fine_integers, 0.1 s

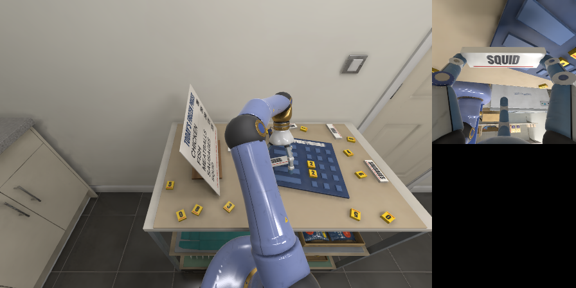R 487 -115 99, -44 -12 -89, -21 -95 24, 126, tips 0 -77 147, 64 38 148, -54 32 151. Base. Camera 21 152 682, 70 1 -71, 1 -100 0
48713,-11493,9853,28591,-3877,-6432,12639,0,-7691,14701,6357,3789,14762,-5415,3155,15110,0,0,0

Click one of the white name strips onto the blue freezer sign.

44693,-13446,8865,28272,-8197,-7069,11097,-100,-6827,14902,5603,2634,15026,-5384,3135,15116,6,-8,1
